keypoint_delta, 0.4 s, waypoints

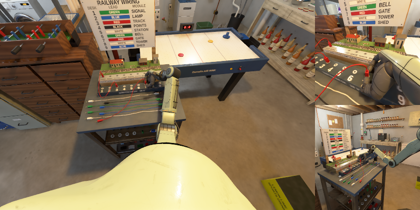R -88 624 636, -59 80 -13, -23 -2 97, 9, tips 22 36 129, 24 75 131, 8 53 78, -13 51 69. Base. Camera 668, 0 81 58, 100 0 0

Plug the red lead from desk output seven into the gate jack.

R510490505501500496499500504t500499499i500503500m500499511r500498509 B500500500
